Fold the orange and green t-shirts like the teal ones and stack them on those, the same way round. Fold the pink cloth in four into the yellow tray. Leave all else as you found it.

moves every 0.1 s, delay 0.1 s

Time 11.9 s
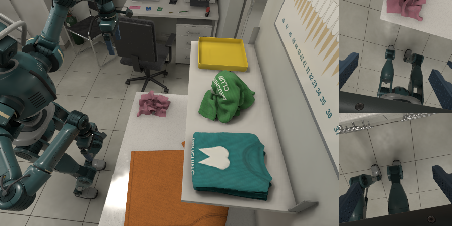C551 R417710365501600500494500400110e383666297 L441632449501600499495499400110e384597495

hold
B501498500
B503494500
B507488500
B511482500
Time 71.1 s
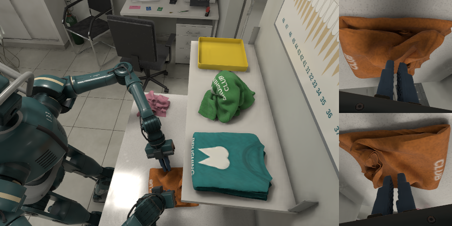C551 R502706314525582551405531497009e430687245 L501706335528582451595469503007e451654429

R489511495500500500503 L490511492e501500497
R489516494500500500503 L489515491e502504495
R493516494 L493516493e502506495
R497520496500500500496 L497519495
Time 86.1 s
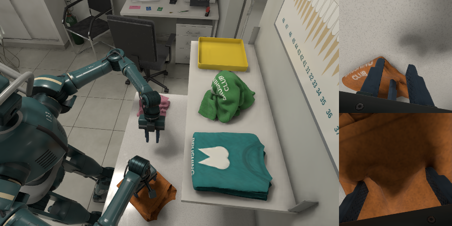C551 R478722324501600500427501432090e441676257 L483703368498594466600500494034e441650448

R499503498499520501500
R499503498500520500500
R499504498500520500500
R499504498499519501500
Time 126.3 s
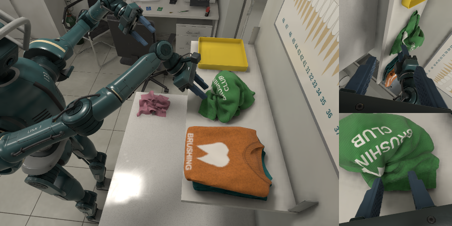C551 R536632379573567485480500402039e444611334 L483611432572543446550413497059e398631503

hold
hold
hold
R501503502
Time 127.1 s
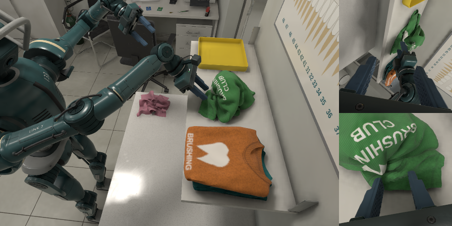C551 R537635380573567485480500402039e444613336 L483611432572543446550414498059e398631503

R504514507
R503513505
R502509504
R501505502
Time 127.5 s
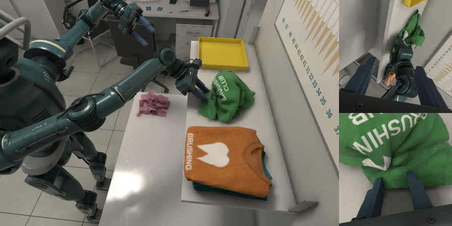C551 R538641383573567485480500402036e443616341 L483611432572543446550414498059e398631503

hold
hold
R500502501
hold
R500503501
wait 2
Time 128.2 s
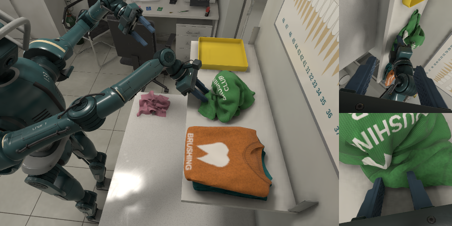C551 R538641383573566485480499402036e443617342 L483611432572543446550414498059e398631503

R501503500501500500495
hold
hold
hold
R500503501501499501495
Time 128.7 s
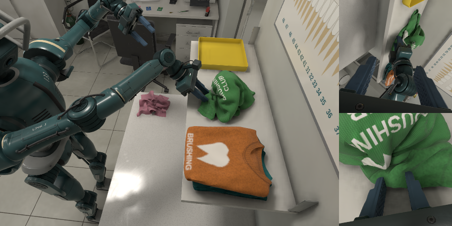C551 R538641383573566485480500402031e444617341 L483611432572543446550414497059e398631503

hold
hold
hold
R501503501
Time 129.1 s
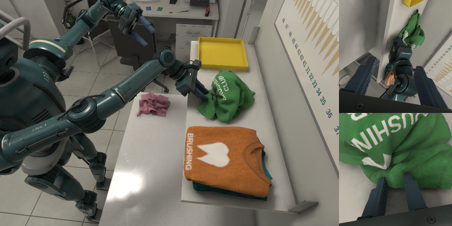C551 R538641383573566486481500402026e444617340 L483611432572543446550414497059e398631503

hold
R501503501500500501495
hold
R500503501500500500497
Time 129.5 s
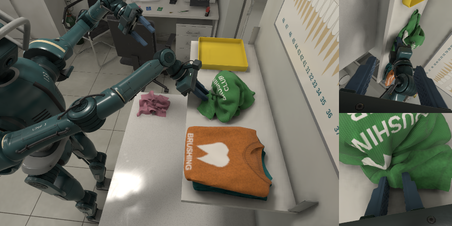C551 R538641383573567485481500402022e444617341 L483611432572543446550414498059e398631503

hold
R500503501501500501497
R500503501501500501500
hold
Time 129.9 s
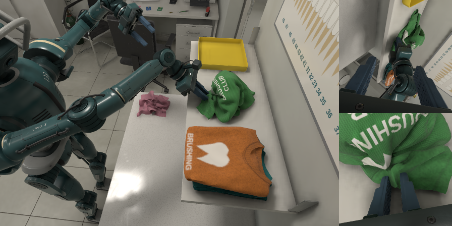C551 R538641383573567485480500402016e444617341 L483611431572543446550414497059e398631503

hold
hold
R501503501500500501495
hold
R500503501501500501497
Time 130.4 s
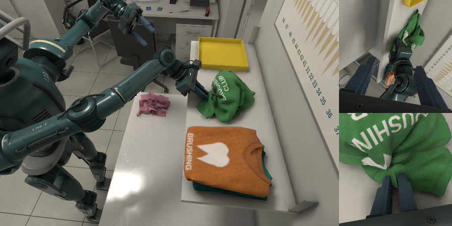C551 R538641383573566485480499402011e444617341 L483611432572543446550414497059e398631503

hold
R501503500500500500497
R501503501500500500500
hold
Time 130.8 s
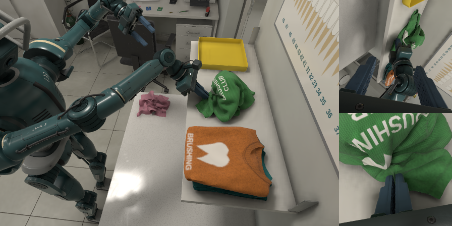C551 R538641383573566485480500402003e444617341 L483611432572543446550414498059e398631503

hold
R500503500
hold
hold
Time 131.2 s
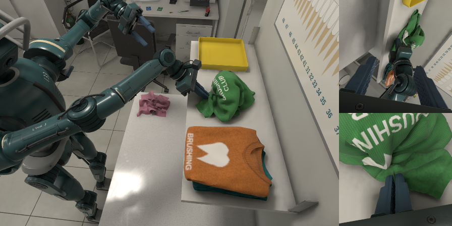C551 R538641383574566485480500402003e444617341 L483611432572543446550414498059e398631503

hold
R499496500
R498489499500499500500
R497481498500498498500
R495477497500498497500
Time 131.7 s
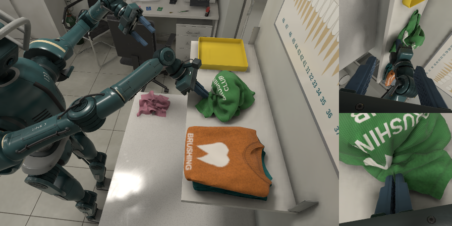C551 R538639383573566486481500402003e444616340 L483611432572543446550414498059e398631503

R494473497500498497500
R493470498499498497500
R492466498499497497500
R491463499499497496500
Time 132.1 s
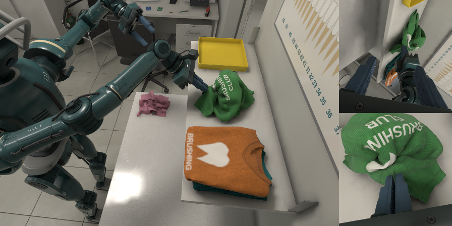C551 R536629382577563488484500401003e444610334 L483611432572543446550414498059e398631503

R491460499500497495500
R490458500500497494500
R489455500499497493500
R487454500499497493500
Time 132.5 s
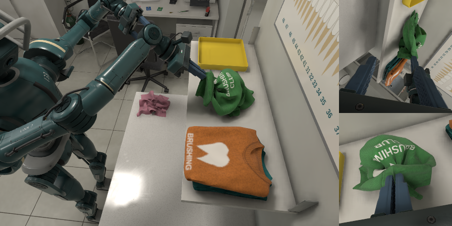C551 R532612382581558491488500401003e442602330 L483611432572543446550414498059e398631503

R485454500499497493500
R483455500499497493500
R480457500500497494500e492484490
R476458499500497495500
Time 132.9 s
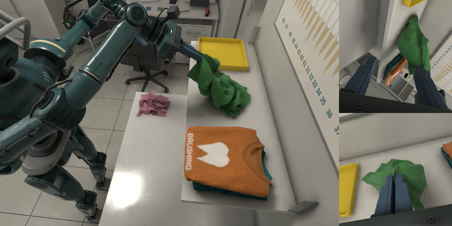C551 R526593382587549494493500400003e438593327 L483611432572543446550414498059e398631503

R471458498500497495500
R466459498499497495500
R464465497500498495500
R463473496500498496500
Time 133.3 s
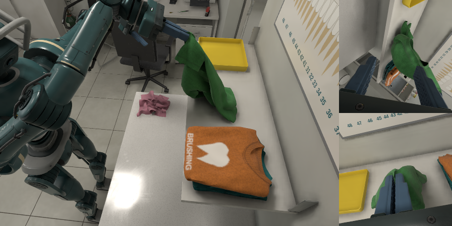C551 R514576381591542497497500400003e434586321 L483611432572543446550414498059e398631503

R464485495500498498500
R466494493500498500500
R468501489500499502500
R469505486500499504500
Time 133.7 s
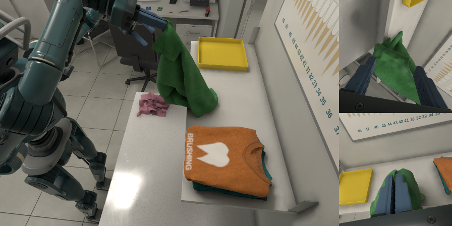C551 R499568379592539500500500400003e430580313 L483611432572543446550414498059e398631503

R470508484500499504500
R472509483499499504500
R475511484499499503500
R478512485500499503500
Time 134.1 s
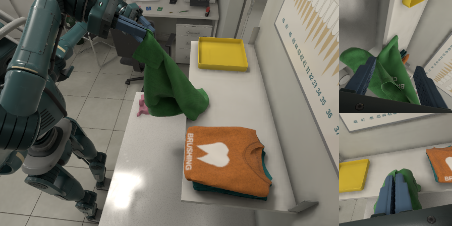C551 R486571372590543501502500400003e428579303 L483611432572543446550414498059e398631503

R483512487500499503500
R486510489
R492506494
R497503498500500501500
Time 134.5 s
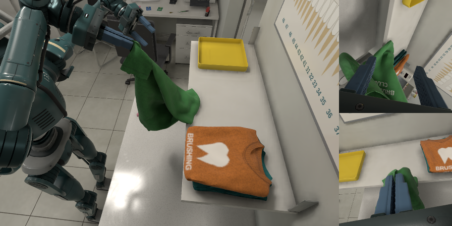C551 R478576367589546503503500400003e427580295 L483611432572543446550414498059e398631503

hold
hold
hold
L499500499498501502500
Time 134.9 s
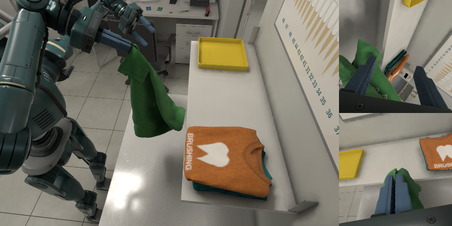C551 R478576366588547503503500400003e427580295 L483611432572543446550414498059e398631503

R499500500 L497500498495502505503
R498500500 L496500497493502507500
R498499500 L496500496492503509500
R497499500 L496499496491503510500
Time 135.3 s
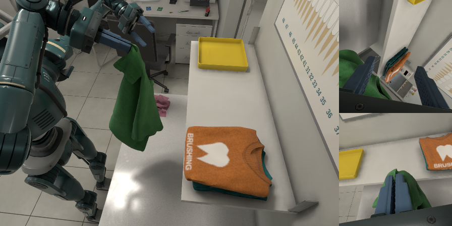C551 R477577366588547503503500400003e427580295 L482611431568544442555417502062e398631503

L496499496491503510504
R497500500 L495499495490503511500
R497500499 L494499495489504512500
R497500499 L494498495489504512500
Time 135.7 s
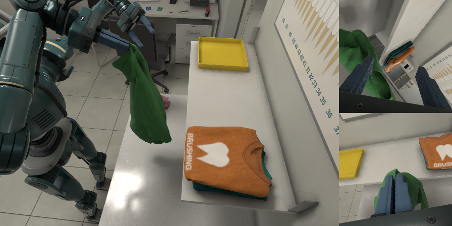C551 R476576366588547503503500400003e427580295 L480611429559545433567427509066e400631503

R497500500 L494498495489504512504
R497499500 L494498494488504513500
R496500500 L494498494488504513500
R496500500 L494498495488504513500
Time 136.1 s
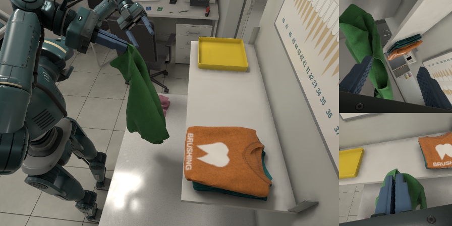C551 R475576366588547503503500400003e426580294 L478610427546542422580442516070e402632502

R497500500 L493498495488504513504
R497500500 L494497495488504513500
R497500499 L494497495488504513500
R497500499 L494497495488504513500
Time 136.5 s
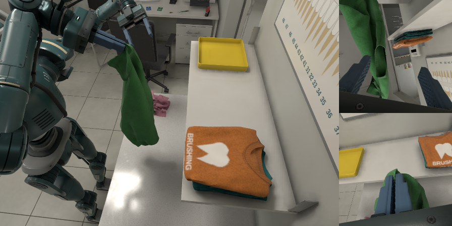C551 R474576366588547503503500400003e426580294 L475609425534535413590461519074e402633502

R497500499 L494497495489504512503
R497500500 L495497496490504511500
R498499500 L496497496490503511500
R498500500 L496498497491503510500
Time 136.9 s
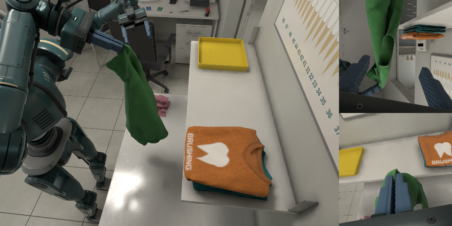C551 R472576365588547503503500400003e426579294 L473608423523526406596481519077e403634502

R498500500 L496498497492503509503
R498500500e495496498 L496498497493502508500
R498500500e493494497 L497498498494502507500
Re495496498 L498499499496501504500
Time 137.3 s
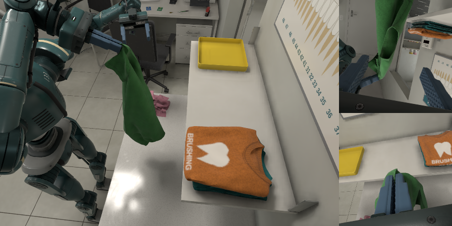C551 R472576365588547503503500400003e425579293 L471607422517517403599496516080e403636502

hold
hold
hold
hold
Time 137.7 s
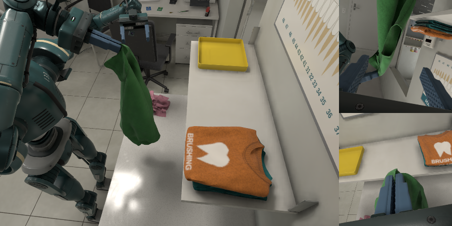C551 R471576365588547503503500400003e424578293 L471606421515514402599501515080e402636502

hold
hold
hold
hold
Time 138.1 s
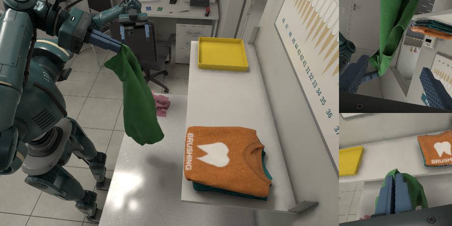C551 R471576365588547503503500400003e424578293 L471606421515514402599500515080e402636502

hold
hold
hold
hold
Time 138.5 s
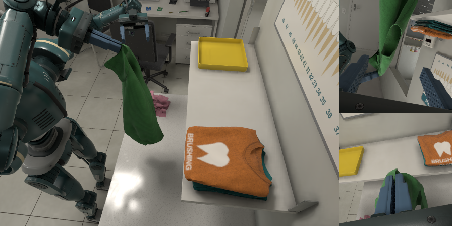C551 R471576365588547503503500400003e424578293 L471606421515514402599500515080e402636502

hold
hold
hold
hold
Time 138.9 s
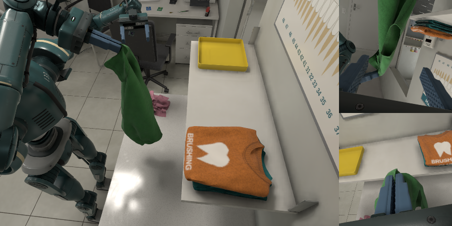C551 R471576365588547503503500400003e424578293 L471606421515514402599500515080e402636502

hold
hold
hold
hold
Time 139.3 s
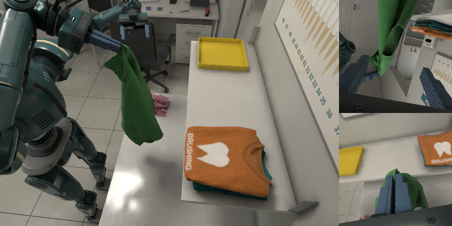C551 R471576365588547503503500400003e424578293 L471606421515514402599500515080e402636502

hold
hold
hold
hold
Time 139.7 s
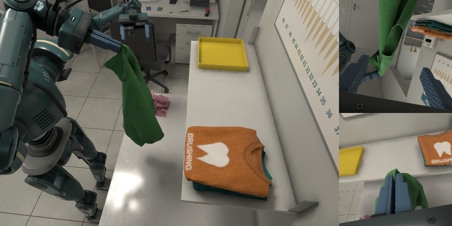C551 R471576365588547503503500400003e424578293 L471606421515514402599500515080e402636502

hold
hold
hold
hold
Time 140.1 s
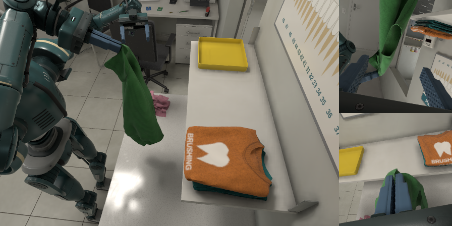C551 R471576365588547503503500400003e424578293 L471606421515514402599500515080e402636502

hold
hold
hold
hold
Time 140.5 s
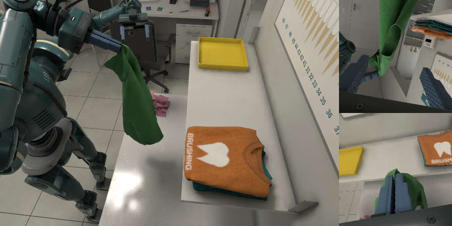C551 R471576365588547503503500400003e424578293 L471606421515514402599500515080e402636502

hold
hold
hold
hold
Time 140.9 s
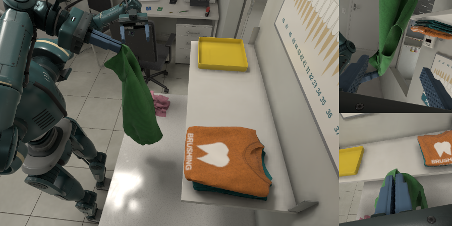C551 R471576365588547503503500400003e424578293 L471606421515514402599500515080e402636502

hold
hold
hold
hold
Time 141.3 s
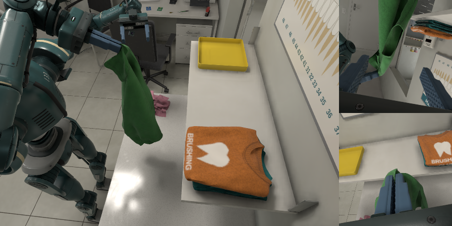C551 R471576365588547503503500400003e424578293 L471606421515514402599500515080e402636502

hold
hold
hold
hold
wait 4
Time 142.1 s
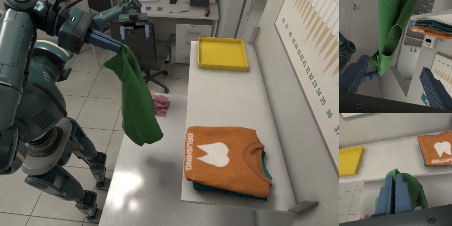C551 R471576365588547503503500400003e424578293 L471606421515514402599500515080e402636502

hold
hold
hold
hold
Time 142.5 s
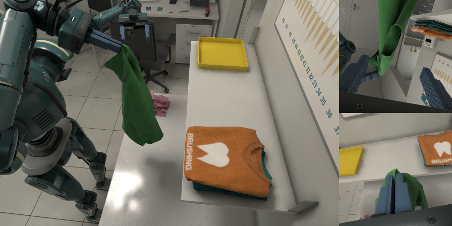C551 R471576365588547503503500400003e424578293 L471606421515514402599500515080e402636502

hold
hold
hold
hold
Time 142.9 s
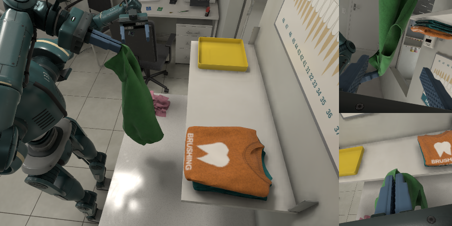C551 R471576365588547503503500400003e424578293 L471606421515514402599500515080e402636502

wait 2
L500501499500501500497
L503507494500502500500
L506515488501504500500
L508522484501505500500
L510526481501507500495
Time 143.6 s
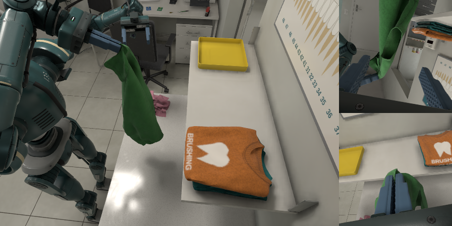C551 R471576365588547503503500400003e424578293 L472609419512514402599500512077e405637501

L511529478502507500500
L512532477502508500496e523512487
L512533476502508500500e524512485
L513533476502508500496e525513483
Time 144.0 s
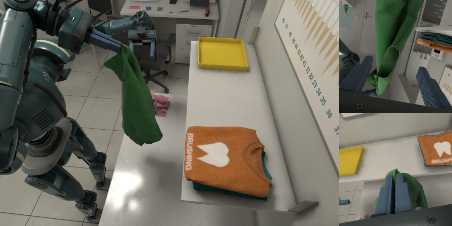C551 R471576365588547503503500400003e424578293 L477621410502516401600500502068e414642496

L512533476502508500500e525514481
L512532476502508500500e524512480
L511530478501508500500
L510527480501507500496
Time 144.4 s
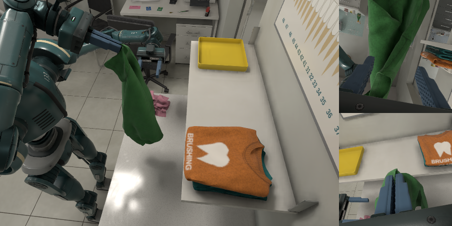C551 R471576365588547503503500400003e424578293 L482635400490519402600500490064e424648489

L509524483502506500500
L507519486501504500500
L504511492501502500500
hold
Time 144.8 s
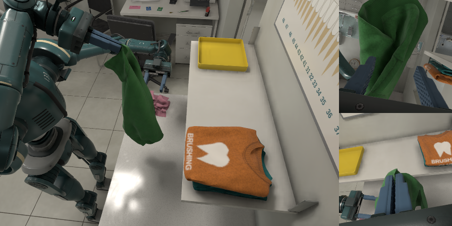C551 R471576365588547503503500400003e424578293 L486645393481520404598500481060e432652481

hold
L500500500
hold
hold
L500504495499499500496
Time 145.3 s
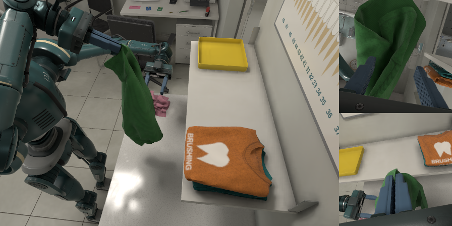C551 R471576365588547503503500400003e424578293 L486646392481521404598500481060e432652480

L500508490498497500491
L500511485497495500500
L500512482497494500495
L499512479497494500500
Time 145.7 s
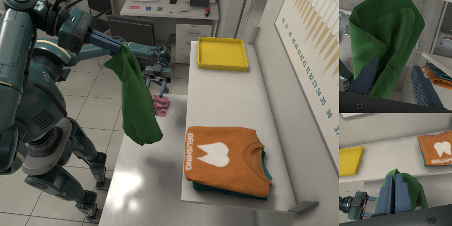C551 R471576365588547503503500400003e424578293 L486649388485519403599500485051e432654480

L499510478497494500497
L499507477498495500500
L499504476498496500500
L499503476
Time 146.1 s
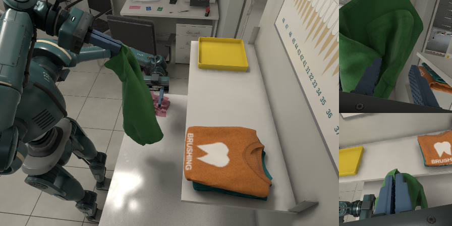C551 R471576365588547503503500400003e424578293 L486653379493515401600500493043e431658479

L499502478
L499501480
L499500484
L499500491
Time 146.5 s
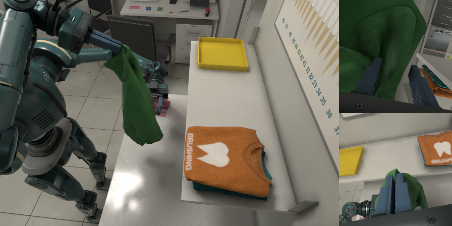C551 R471576365588547503503500400003e424578293 L486654370494513401600500494043e434660475

hold
hold
L500500500
hold
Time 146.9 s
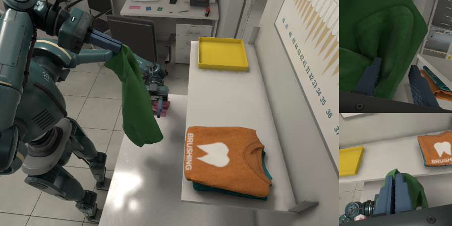C551 R471576365588547503503500400003e424578293 L486654368495514401600500494043e435660473

hold
hold
hold
hold
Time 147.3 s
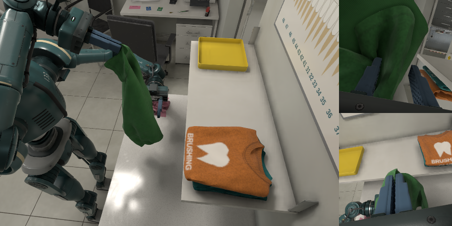C551 R471576365588547503503500400003e424578293 L486654368495514401600500494043e435660473

hold
hold
L500500500500500500488
hold
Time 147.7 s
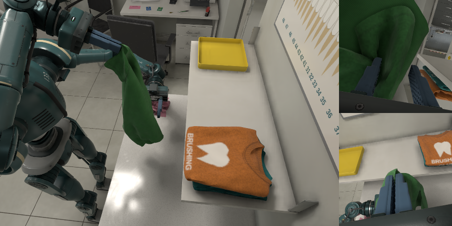C551 R471576365588547503503500400003e424578293 L486654368494514401600500494043e435660473

hold
hold
L500500500500500500490
hold
